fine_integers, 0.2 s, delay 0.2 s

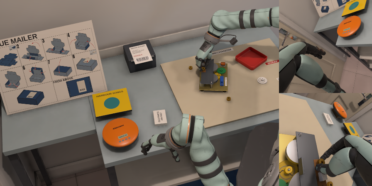R 426 -439 68, 0 1 -100, 50 87 0, 4, tips 13 28 104, 13 50 105, 6 38 53. L 392 102 194, 0 0 -100, -100 0 0, 81, tips 13 10 103, 18 -89 104, 3 -89 105. Base. Camera 83 775 1222, 33 -62 -71, -92 -39 -8
42561,-43938,6827,-8145,-30292,-94,394,1271,2751,10435,1332,5017,10516,560,3794,5250,39151,10243,19351,22210,-22218,-40,8060,1277,1032,10332,1780,-8901,10427,344,-8949,10526,0,0,0

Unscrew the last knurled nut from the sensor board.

42415,-44026,6825,-15875,-27062,128,660,1326,2524,10436,1343,5151,10529,558,3795,5238,39107,10254,19369,22209,-22219,-16,8060,1277,1031,10332,1780,-8901,10427,344,-8949,10526,1,-3,-2
